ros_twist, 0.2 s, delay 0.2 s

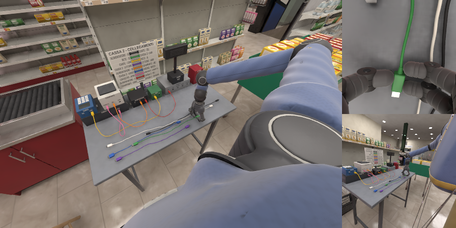R 500 -582 3, 1 -8 -100, 99 -10 1, 11, tips 0 -18 159, 15 15 159, -15 16 161. Base. Head -36 50. Camera 117 -55 785, 52 -38 -77, -59 -81 0

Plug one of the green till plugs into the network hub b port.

twist: {linear: {x: 0.000, y: 0.000, z: 0.000}, angular: {x: 0.00, y: 0.00, z: 0.00}}
gripper: {position: 0.011}
thumb: {thumb_x: 0.000, thumb_y: 0.000, thumb_z: 0.000}
index: {index_x: 0.000, index_y: -0.012, index_z: 0.000}
middle: {middle_x: 0.000, middle_y: 0.000, middle_z: 0.000}
cmd_vel: {linear: {x: 0.000, y: 0.000}, angular: {z: 0.00}}
head: {pan: 0.00, tilt: 0.00}
